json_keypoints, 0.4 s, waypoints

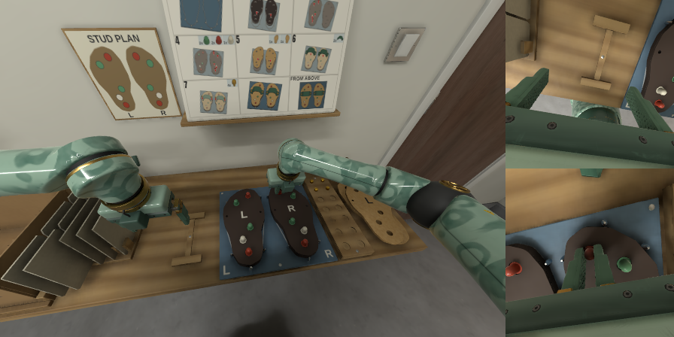R 574 -99 35, 25 4 -97, 14 -99 0, 13. L 386 222 138, 14 1 -99, 15 -99 1, 110. Base. Head 0 43. Camera 176 0 507, 74 0 -68, 0 -100 0
{"right": {"points": [544.0, -103.8, 150.8, 571.5, -82.8, 34.7, 576.3, -115.6, 34.6]}, "left": {"points": [368.7, 220.4, 257.0, 395.2, 157.6, 138.9, 376.4, 285.9, 137.6]}, "base": [0.0, 0.0, 0.000], "head": [0.000, 0.743]}

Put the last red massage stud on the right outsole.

{"right": {"points": [543.9, -104.2, 151.0, 568.7, -54.9, 35.2, 581.0, -144.4, 35.0]}, "left": {"points": [369.7, 220.4, 257.7, 394.8, 157.2, 139.4, 375.7, 285.7, 138.0]}, "base": [0.0, 0.1, 0.000], "head": [-0.002, 0.743]}
